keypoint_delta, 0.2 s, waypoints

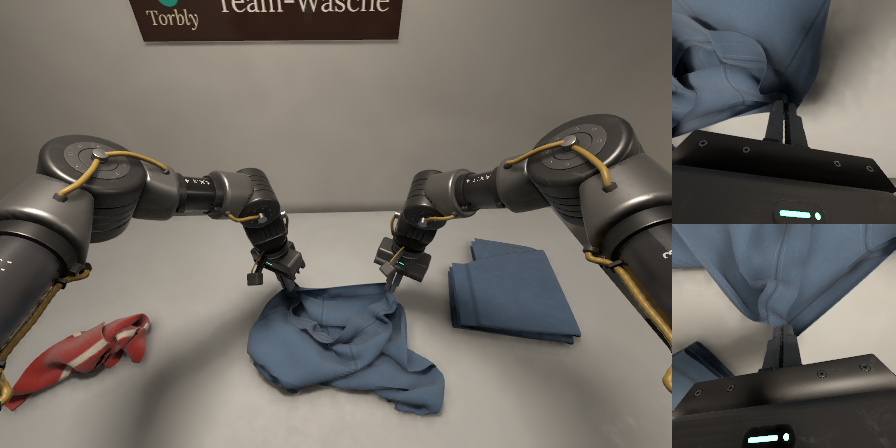R 133 627 474, -14 99 0, -90 -13 41, 2. L -115 627 477, 13 99 3, -85 10 52, 5. Base. Head 0 42. Camera 709, 0 67 74, 100 0 0

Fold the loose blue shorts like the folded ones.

R502520527497499502506500499 L499520529502500494494501499 B500500499
